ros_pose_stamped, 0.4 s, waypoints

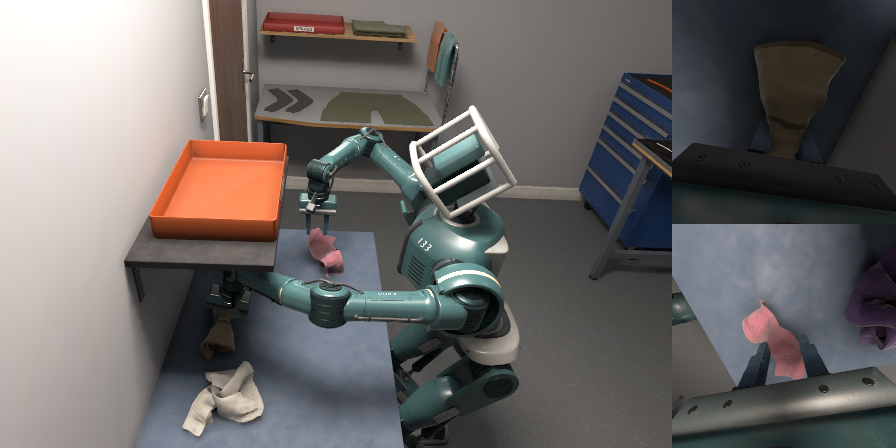R 391 -217 152, 0 1 -100, 100 -1 0, 41. L 639 78 28, 25 2 -97, 97 0 25, 26. Base. Camera 393 1039 1028, -4 -83 -56, -100 1 6
right_pose: {position: {x: 0.3908, y: -0.2166, z: 0.1520}, orientation: {x: -0.710, y: -0.704, z: -0.003, w: 0.002}}
right_gripper: {position: 0.0405}
left_pose: {position: {x: 0.6394, y: 0.0782, z: 0.0279}, orientation: {x: 0.701, y: 0.702, z: 0.095, w: 0.083}}
left_gripper: {position: 0.0259}
base: {forward: 0.0000, left: 0.0000, turn_left: 0.000}

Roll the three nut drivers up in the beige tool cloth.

right_pose: {position: {x: 0.3909, y: -0.2166, z: 0.1520}, orientation: {x: -0.710, y: -0.704, z: -0.003, w: 0.002}}
left_pose: {position: {x: 0.6382, y: 0.0780, z: 0.0279}, orientation: {x: 0.701, y: 0.702, z: 0.095, w: 0.083}}
left_gripper: {position: 0.0409}
